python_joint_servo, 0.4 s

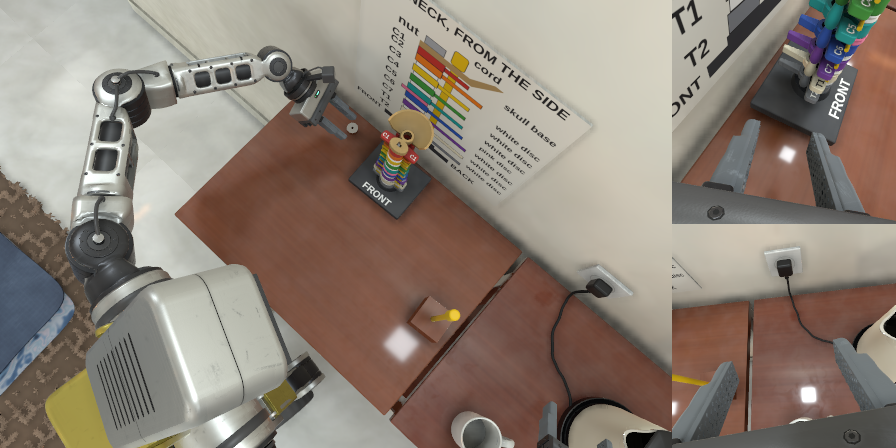R joints 120 91 -93 107 -83 73 1, 451 -415 357, 65 20 -73, 30 -96 0, 80. L joints 68 59 -80 78 126 -48 114, 553 252 113, 34 -68 -65, -89 -45 0, 40. Torso joints 420. Base. Camera 253 -97 1117, 14 18 -97, 79 -61 0
right.servo_j([2.100, 1.581, -1.626, 1.870, -1.441, 1.276, 0.022])
right.gripper.move(0.080)
left.servo_j([1.180, 1.023, -1.404, 1.357, 2.197, -0.839, 1.991])
left.gripper.move(0.040)
torso.move(0.420)
base.move(0.000, 0.000, 0.000)

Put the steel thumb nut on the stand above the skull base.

right.servo_j([2.096, 1.585, -1.630, 1.874, -1.444, 1.268, 0.021])
left.servo_j([1.044, 0.923, -1.339, 1.140, 2.348, -0.738, 1.801])
torso.move(0.422)
